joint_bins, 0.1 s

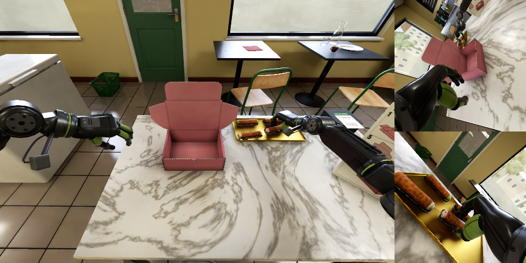R joints 57 49 -59 63 78 -28 -17, 678 -375 34, 35 1 -94, 89 31 33, 24, tips 15 25 124, 23 64 125, 6 64 125, -10 40 64, -21 39 57. L joints 59 79 -52 120 100 -51 -36, 436 251 176, 31 -5 -95, -38 91 -17, 34, tips 15 -22 125, 24 -71 126, 6 -71 125, -10 -40 66, -22 -39 60. Torso joints 374. Base. Camera 105 1 548, 72 1 -69, 1 -100 0

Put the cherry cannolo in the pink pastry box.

133 131 130 133 128 121 129 22 128 128 128 128 127 128 128 127 128 128 128 128 128 128 128 128 128 128 128 128 128 128 90 128 128 128 128 128 128 128 128 128 128 128 128 128 128 128 128 128 128 128
